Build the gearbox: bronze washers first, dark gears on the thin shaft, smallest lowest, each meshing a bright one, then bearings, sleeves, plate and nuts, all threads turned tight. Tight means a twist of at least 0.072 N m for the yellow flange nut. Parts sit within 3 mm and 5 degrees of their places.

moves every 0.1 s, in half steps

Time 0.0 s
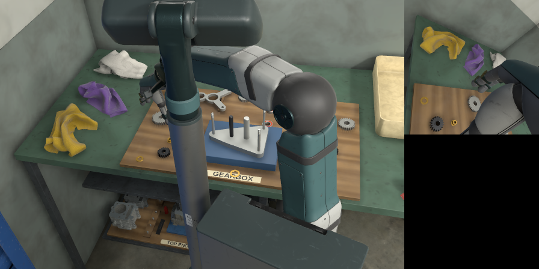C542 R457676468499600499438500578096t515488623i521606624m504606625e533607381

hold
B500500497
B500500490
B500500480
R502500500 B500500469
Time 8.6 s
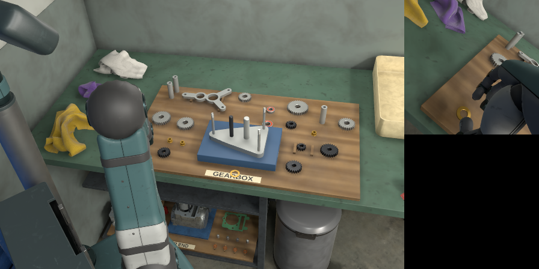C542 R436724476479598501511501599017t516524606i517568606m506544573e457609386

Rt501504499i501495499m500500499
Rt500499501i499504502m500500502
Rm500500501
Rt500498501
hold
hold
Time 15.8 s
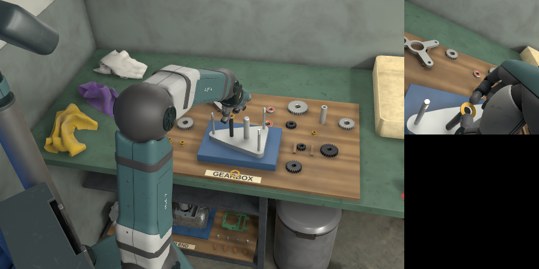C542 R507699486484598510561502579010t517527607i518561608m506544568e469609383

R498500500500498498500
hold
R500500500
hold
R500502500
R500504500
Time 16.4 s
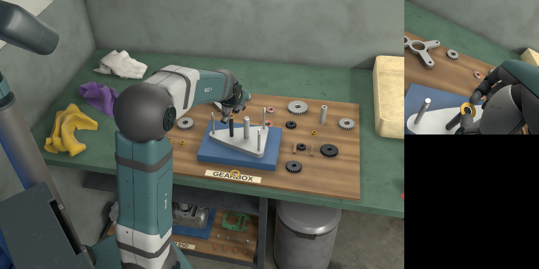C542 R507700486485598510560501580010t517527607i518561608m506544568e469609383

R500506500
R500506500
R500504500
hold
hold
R500506500
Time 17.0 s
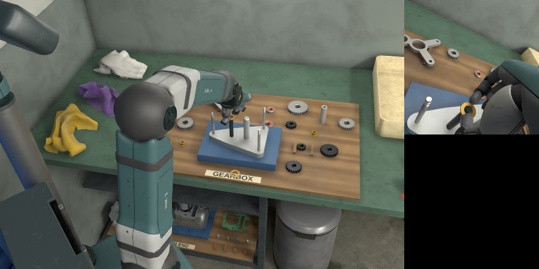C542 R507701486485598510560501580010t517527607i518561608m506544568e470609383

R500514500
R500522500
R500530500
R500540500
R500548498
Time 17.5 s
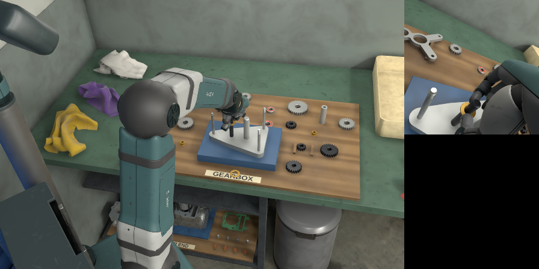C542 R507707486485598510560501580010t517527607i518561608m506544568e471610386

R500546500
R500538500
R500526500
R500518500
hold
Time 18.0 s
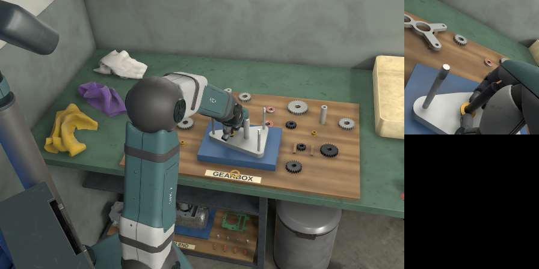C542 R507716486485598510560501580010t517527607i518561608m506544568e473611391

hold
hold
R500500500i500498499
R500496500t499500500i500500501
R498484500t500498500i500502500
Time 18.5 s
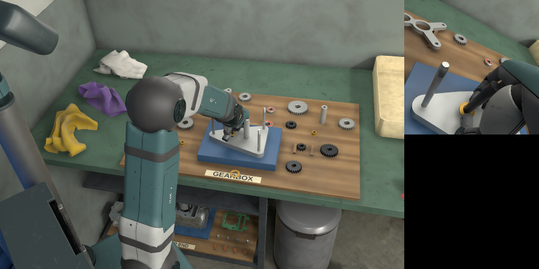C542 R508716486486598510560501580010t517527607i518560608m506544568e473611391

R496468502t499495500i499505500
R494442502t500497500i499508500m500500502
R496424500t501500500i499506500m500500504
R498444500t501502500m500500505
R498478502m500500504
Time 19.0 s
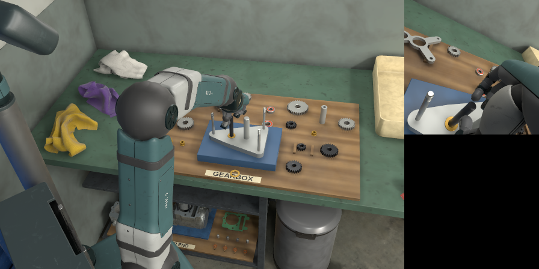C542 R507703486485598510560501580017t517524607i517568608m506544570e470609384

Rt500501500m500500503
hold
R500494496t499494500i499506499
R499464480496498500500t498490502i498512502
R496438458490494497500t498490502
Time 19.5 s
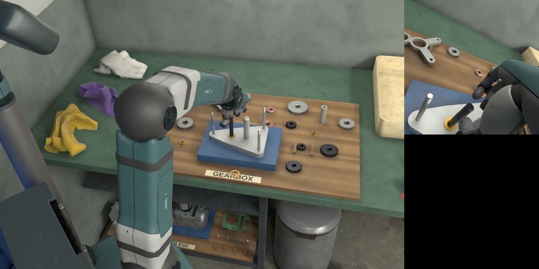C542 R507702485485598509560502580020t517523607i517571608m506544574e469608382

R492464433484490495500t499493502
R491516419480488495500t499496501
R493554417480488497500
R495570420482490497500
R494576424482490497500
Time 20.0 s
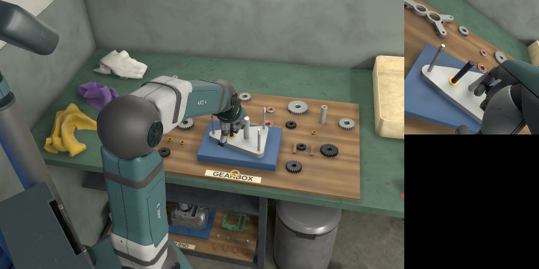C542 R505704464488599493552512584034t515513609i515580610m506544574e465606372

R494572430482490499500
R495558442486492499500
R496542458490494499500
R499522478
R500508492
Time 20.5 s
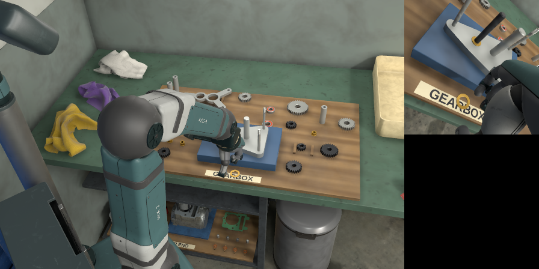C542 R504717451490598482547520586034t515513609i515580610m506544574e465606372

hold
hold
R500526496
R498550492
R498548494
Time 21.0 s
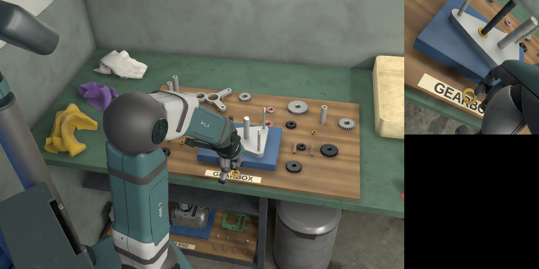C542 R503724450490598482547521586034t515513609i515580610m506544574e467607375

R500530496
R500516498
R502512500
R506508500498502500500
R514506499498504502500
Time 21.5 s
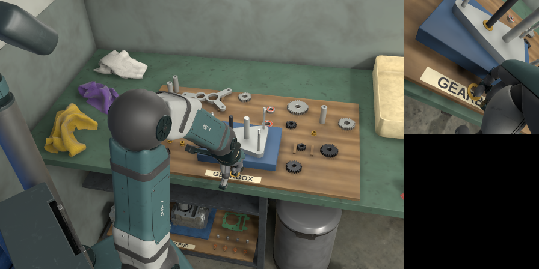C542 R504727449490598483548520586033t515513609i515579610m506544574e468607377

R522504497498506502500i500502500
R526502495498506502500
R528502494498508502500i499504501
R528502494498508502500
R526502493498506502500
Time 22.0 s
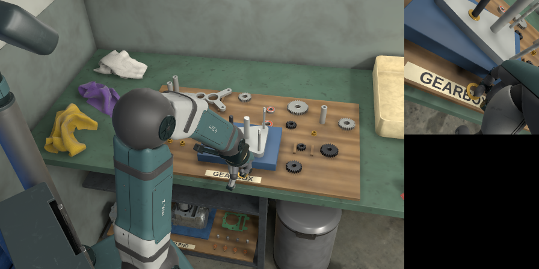C542 R510727448489598483553520582033t515513609i515579610m506544574e470608378

R526502493498506500500i499504501
R526502493498506500500
R527502491498508500500
R527502491498508502500i499504501
R527502491498508502500
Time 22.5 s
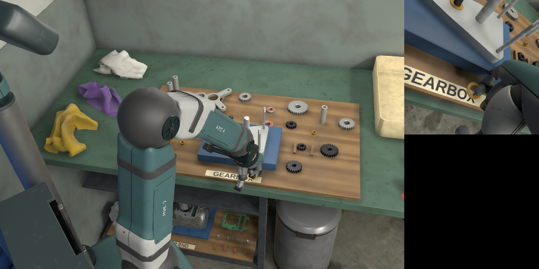C542 R516727446488598484558520579034t515513609i515580610m506544574e472608379

R527502491500506500500i499503502
R527502491500506500500
R527504491498506500500
R527504491498506502500
R525504491498508502500
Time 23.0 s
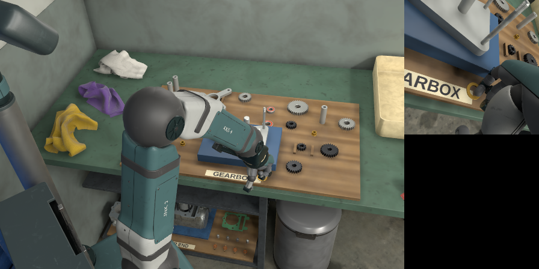C542 R522727445487598484562520576034t515513609i515580610m506544574e474608379

R525504491500508500500
R524504493500506500500
R520504493498504500500
R514504495
R506504496498502502500
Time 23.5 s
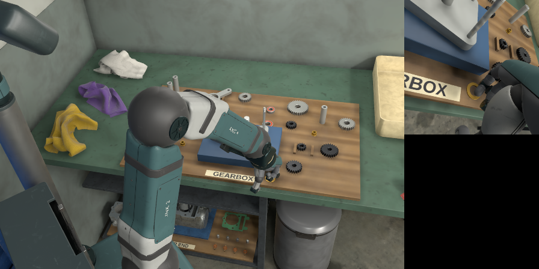C542 R527727444487598485565520574034t515513609i515580611m506544574e475609380

hold
hold
hold
R498490500
R500476500500500500500
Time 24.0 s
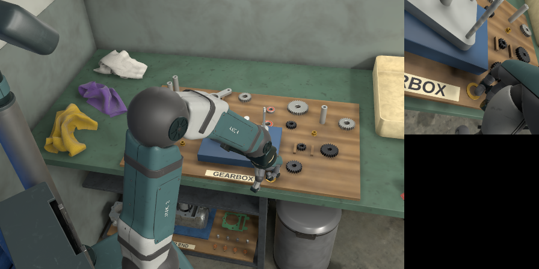C542 R527726443486598485565521573035t515513609i515582611m506544574e475609380

R502462504504506500500i500501499
R506456506508510498500i500498499
R504470504506508498500
R502488502502504500500
hold
